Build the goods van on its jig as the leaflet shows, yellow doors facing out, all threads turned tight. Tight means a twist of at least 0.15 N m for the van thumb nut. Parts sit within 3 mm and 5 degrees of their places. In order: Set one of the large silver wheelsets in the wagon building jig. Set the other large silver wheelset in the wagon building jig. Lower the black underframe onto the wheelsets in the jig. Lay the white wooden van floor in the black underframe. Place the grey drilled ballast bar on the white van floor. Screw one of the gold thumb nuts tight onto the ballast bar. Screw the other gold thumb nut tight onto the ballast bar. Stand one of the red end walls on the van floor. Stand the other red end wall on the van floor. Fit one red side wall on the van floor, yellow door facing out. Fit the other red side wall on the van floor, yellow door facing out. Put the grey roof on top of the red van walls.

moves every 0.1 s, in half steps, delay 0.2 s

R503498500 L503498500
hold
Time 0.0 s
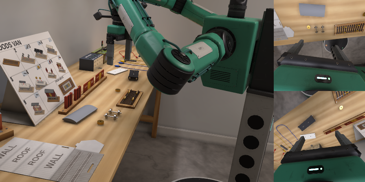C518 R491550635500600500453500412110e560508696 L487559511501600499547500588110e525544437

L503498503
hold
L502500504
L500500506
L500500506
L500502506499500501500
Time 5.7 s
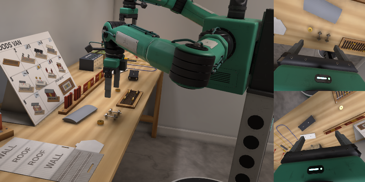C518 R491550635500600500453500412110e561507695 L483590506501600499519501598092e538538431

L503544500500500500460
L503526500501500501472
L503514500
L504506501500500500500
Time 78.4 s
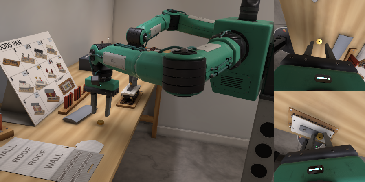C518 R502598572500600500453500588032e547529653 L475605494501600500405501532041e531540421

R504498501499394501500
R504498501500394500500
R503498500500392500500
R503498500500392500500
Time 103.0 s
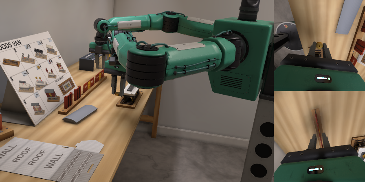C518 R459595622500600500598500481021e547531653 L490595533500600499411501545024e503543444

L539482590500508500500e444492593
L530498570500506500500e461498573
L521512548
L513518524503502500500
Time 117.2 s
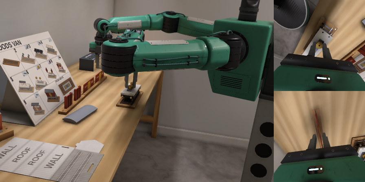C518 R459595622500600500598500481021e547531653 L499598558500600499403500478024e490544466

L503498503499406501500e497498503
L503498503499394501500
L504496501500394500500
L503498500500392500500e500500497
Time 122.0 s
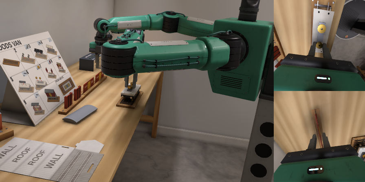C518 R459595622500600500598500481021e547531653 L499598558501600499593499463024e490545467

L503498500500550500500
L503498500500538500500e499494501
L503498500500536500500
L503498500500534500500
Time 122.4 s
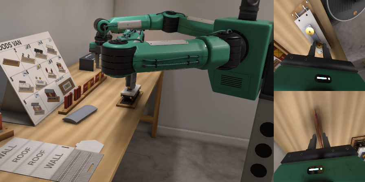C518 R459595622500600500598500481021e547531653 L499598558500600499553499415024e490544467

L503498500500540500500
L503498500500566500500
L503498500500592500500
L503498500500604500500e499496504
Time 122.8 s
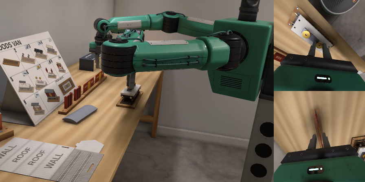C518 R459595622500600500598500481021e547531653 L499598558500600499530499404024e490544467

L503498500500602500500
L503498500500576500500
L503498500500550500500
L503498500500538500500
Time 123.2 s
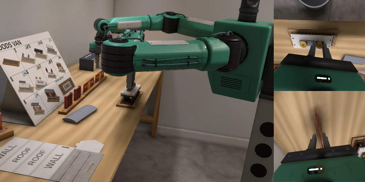C518 R459595622500600500598500481021e547531653 L499598558500600499451499413024e490544467

L503498500500536500500
L503498500500534500500
L503498500500540500500e500496500
L503498500500566500500
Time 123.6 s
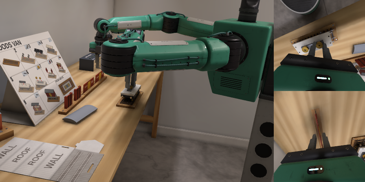C518 R459595622500600500598500481021e547531653 L499598558500600499427499432024e490545467

L503498500500584500500
L503498500500558500500
L503498500500520500500
hold
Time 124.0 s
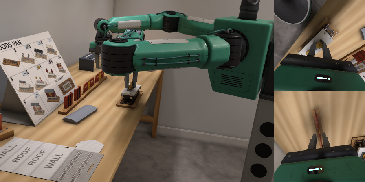C518 R459595622500600500598500481021e547530653 L499598558500600499405500470024e490544467

hold
L503498500500484500510
L503498500500464500508
L503498500500434500500
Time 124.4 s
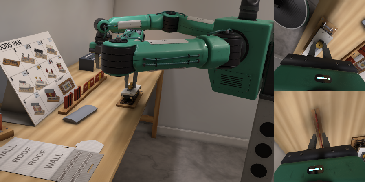C518 R459595622500600500598500481021e547530653 L499598558500600499403500477024e490544467

L503498503500408500500
L503498503499396501500
L503498500499394501500e499498501
L503498500500392500500
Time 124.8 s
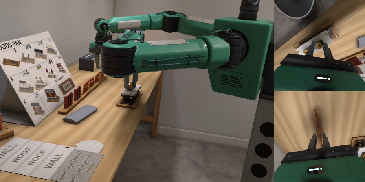C518 R459595622500600500598500481021e547530653 L499598559500600499430499428032e490546467

L503496500500392500500
L503498500499394501500
L503498500499392501500e499498504
L501498501500392500500
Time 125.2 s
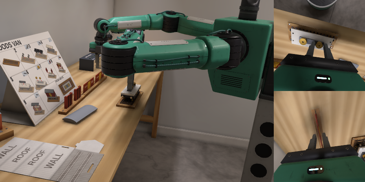C518 R459595622500600500598500481021e547530653 L499598558500600499506499400032e490546467

L501498501500394500500
L503498500499394501500
L503498500499392501500
L504498501500392500500e500502500
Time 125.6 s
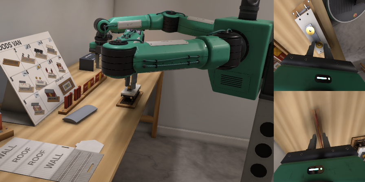C518 R459595622500600500598500481021e547530653 L499598558500600499577499436032e490546467

L504498501500394500500
L503498500500394500500
L501498501500392500500e499500501
L501498501499394501500
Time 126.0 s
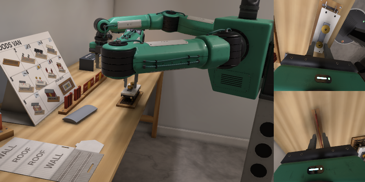C518 R459595622500600500598500481021e547530653 L500598558500600499599500514032e490547467

L503498500499394501500
L504498501500394500500
L503498500500392500500
L501498501500392500500e500500500
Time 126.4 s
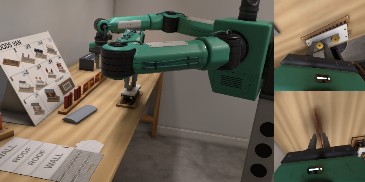C518 R459595622500600500598500481021e547531653 L499598558500600498557501582032e490547467

L501498501501392501500
L503498500500392503500
L504498501500392500500
L504498501500394500500e499498501
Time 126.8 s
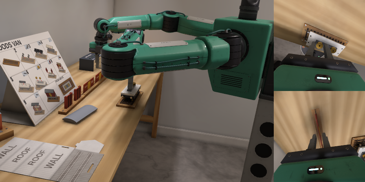C518 R459595622500600500598500481021e547530653 L499598558500600499478501597032e490548467

L503498500500404500487
L503498500500454500500
L503498500500514500500
L501498501500562500500
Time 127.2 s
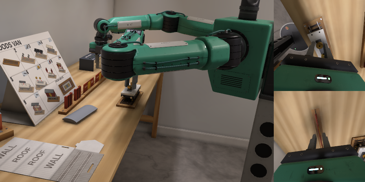C518 R459595622500600500598500481021e547531653 L500598558500600499419501558024e490548467

L501498501500594500500
L503498500500606500500
L504498501500606500500e499494501
L504498501500606500500
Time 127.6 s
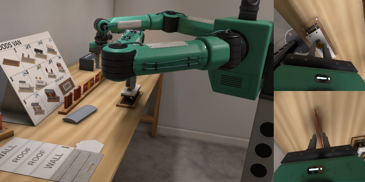C518 R459595622500600500598500481021e547531653 L499598558500600499450501587024e490548467

L503498500500608500500
L503498500500608500500
L503498500500608500500e499494501
L503498500500608500500
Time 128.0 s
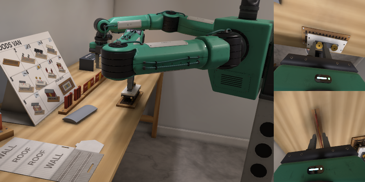C518 R459595622500600500598500481021e547530653 L499598558500600499539501592024e490547467

L503498500500608500500
L503498500500606500500
L503498500500606500500e499494501
L503498500500608500500
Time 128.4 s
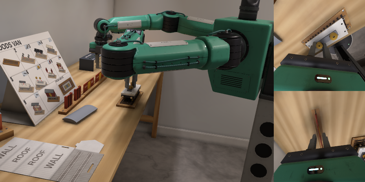C518 R459595622500600500598500481021e547531653 L500598559500600499590500543024e490547467

L501498499500608500500
L501498499500606500500
L503498500500608500500e499494501
L501498501501608501500
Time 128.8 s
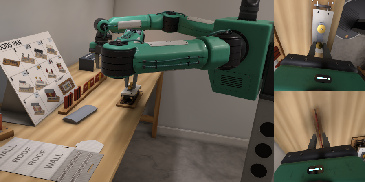C518 R459595622500600500598500481021e547531653 L500598558501600499588499453024e490546466

L501498501501608501500
L503498500500606500500
L503498500500608500500
L503498500500608500500e499494501
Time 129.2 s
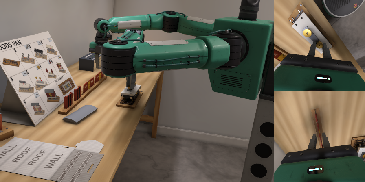C518 R459595622500600500598500481021e547530653 L499598558500600499526499403024e490546467

L503498500501606501500
L503498500501608501500
L503498500500608500500
L503498500500608500500e499494504
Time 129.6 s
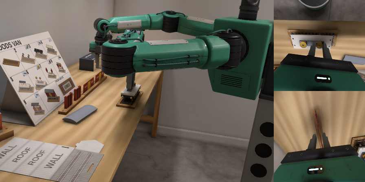C518 R459595622500600500598500481021e547530653 L499598558500600499446499416024e490545466

L503498500500600500500
L503498500500560500500
L503498500500520500500
hold
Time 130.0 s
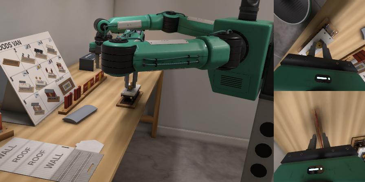C518 R459595622500600500598500481021e547531653 L499598559500600499403500475024e490544467

hold
L503498500500484500510
L503498500500464500508
L503498500500434500500
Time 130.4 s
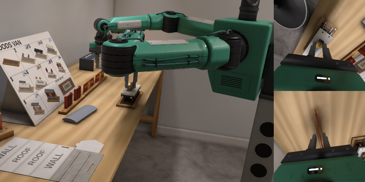C518 R459595622500600500598500481021e547531653 L499598558500600499403500477024e490544467

L503498500500408500500
L503498503499396501500e497498506
L503498503499392501500
L501498501500392500500
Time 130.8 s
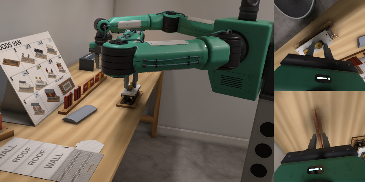C518 R459595622500600500598500481021e547531653 L499598558500600499430499429032e490545467

L503498500500392500500
L503498500500394500500
L503498500499394501500e499498501
L503498500499392501500
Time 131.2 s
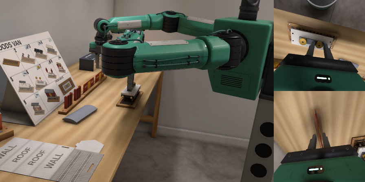C518 R459595622500600500598500481021e547531653 L499598558500600499506499400032e490546467

L504498501500392500500
L503498500500394500500
L501498501500392500500e499498501
L501498501500392500500
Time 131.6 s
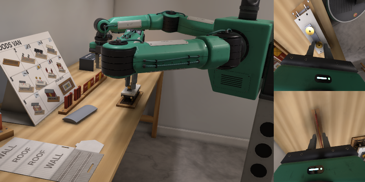C518 R459595622500600500598500481021e547530653 L500598558500600499577499436032e490546467

L503496500499392501500
L503498500499392501500
L503498500500392500500
L501498501500394500500
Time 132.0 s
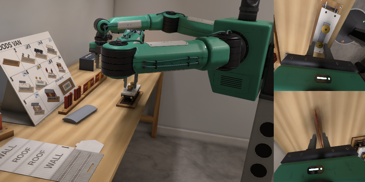C518 R459595622500600500598500481021e547531653 L499598558500600499599500514032e490546467

L504498501500394500500e500502503
L504498501500394500500
L503498500500394500500
L503500500500394500500e500504503
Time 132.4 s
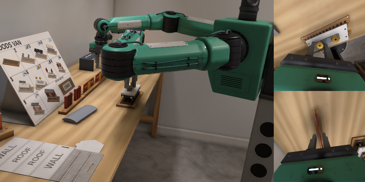C518 R459595622500600500598500481021e547530653 L499598558500600499557501582032e490547467

L501498501500392500500
L501498501500392500500
L504498501499392501500e497498503
L504498501499394501500
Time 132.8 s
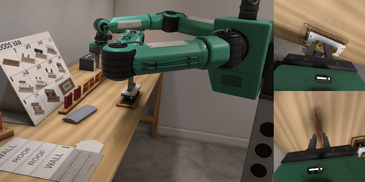C518 R459595622500600500598500481021e547530653 L499598558500600499478501598032e490548467

L503496500501404501487
L503498500501454501500
L503498500500512500500
L501500501500562500500
